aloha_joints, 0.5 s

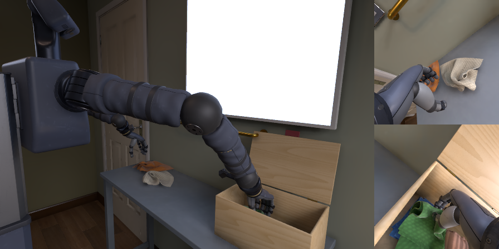R joints 69 75 -113 77 59 -6 41, 508 -552 58, 8 0 -100, 99 -9 8, 2, tips 14 43 122, 21 60 125, 5 61 124, -13 57 122, -28 58 109. L joints 76 45 -103 116 33 -65 82, 503 130 153, 0 0 -100, -99 13 0, 62, tips 15 -8 124, 21 -85 125, 4 -85 125, -13 -86 121, -28 -89 109. Torso joints 801. Camera -224 -815 506, 77 62 -15, 63 -77 1
[1.325, 0.777, -1.791, 2.033, 0.567, -1.130, 1.424, 0.64, 0.015, -0.008, 0.124, 0.021, -0.085, 0.125, 0.004, -0.085, 0.125, -0.013, -0.086, 0.121, -0.028, -0.089, 0.109, 1.196, 1.315, -1.969, 1.341, 1.029, -0.107, 0.709, 0.03, 0.014, 0.043, 0.122, 0.021, 0.060, 0.125, 0.005, 0.061, 0.124, -0.013, 0.057, 0.122, -0.028, 0.058, 0.109, 0.801]

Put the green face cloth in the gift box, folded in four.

[1.325, 0.777, -1.791, 2.033, 0.567, -1.130, 1.424, 0.65, 0.015, -0.008, 0.124, 0.021, -0.085, 0.125, 0.004, -0.084, 0.125, -0.013, -0.086, 0.121, -0.028, -0.088, 0.109, 1.129, 1.335, -1.876, 1.366, 0.924, -0.130, 0.779, 0.27, 0.015, 0.024, 0.125, 0.021, 0.068, 0.126, 0.004, 0.068, 0.126, -0.013, 0.069, 0.122, -0.027, 0.070, 0.109, 0.801]
